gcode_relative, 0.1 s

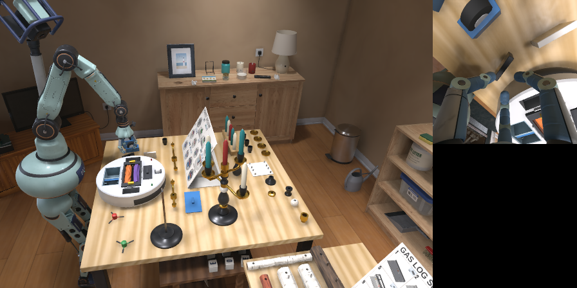R 359 24 93, -1 -1 -100, 46 -89 0, 38, tips 0 -27 147, 23 14 147, -24 13 147. Base. Camera 557 -1543 1080, 17 83 -53, 98 -19 2

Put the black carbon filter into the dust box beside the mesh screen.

G91 G1 X0.1 Y1.2 Z-4.5 A0.1 B0.0 C-0.5 S37.9
